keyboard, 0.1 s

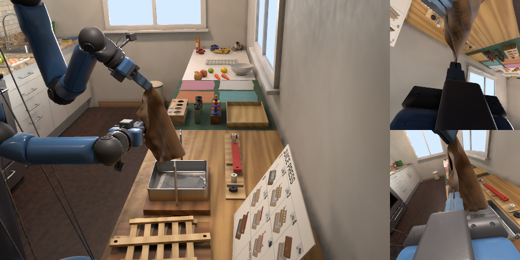R -192 428 1033, 21 11 97, 98 0 -21, 2. L -166 310 1099, 60 72 35, -51 1 86, 2. Base. Camera 709, -1 40 92, 100 3 0

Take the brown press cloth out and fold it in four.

R> r1 k1 x2 L> a1 k1 x2
